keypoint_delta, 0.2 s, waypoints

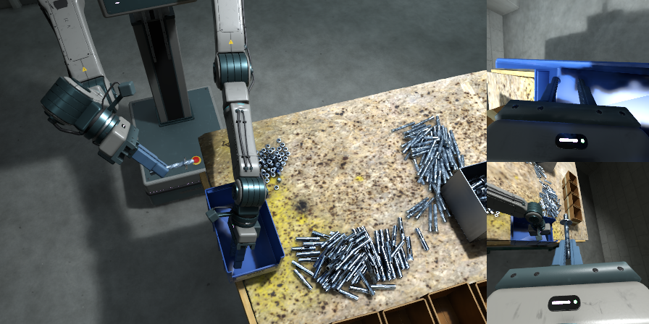R -158 721 395, 73 59 -34, 17 -64 -75, 8. L -15 1101 332, -16 82 -54, -24 50 83, 38. Camera 1999, 0 87 50, 100 0 0

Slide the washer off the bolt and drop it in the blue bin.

R500500500501494494498505506 L499500499501501501502501501
